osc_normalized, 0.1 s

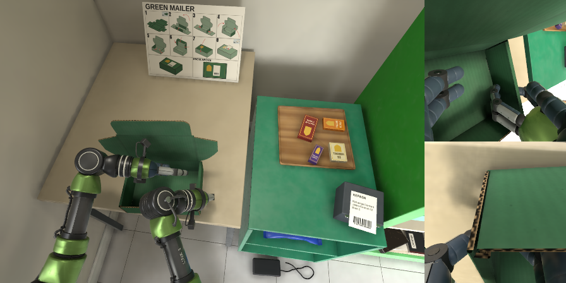R 579 -135 31, 36 -6 -93, -1 100 -7, 4, tips 0 -12 143, 12 10 143, -12 8 145. L 630 -59 129, 23 -63 -74, -33 -77 55, 74, tips 0 47 145, 12 -45 147, -12 -45 147. Base. Camera 325 -214 859, 49 4 -87, 2 -100 -4

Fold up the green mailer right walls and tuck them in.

[0.000, 0.000, 0.000, 0.000, 0.000, 0.000, 1.00, 0.000, -0.011, 0.011, 0.000, 0.009, 0.009, 0.000, 0.009, 0.006, 0.000, 0.000, 0.000, 0.000, 0.000, 0.000, -0.18, 0.000, 0.000, 0.000, 0.000, 0.000, 0.000, 0.000, 0.000, 0.000, 0.087, -0.155, 0.051]
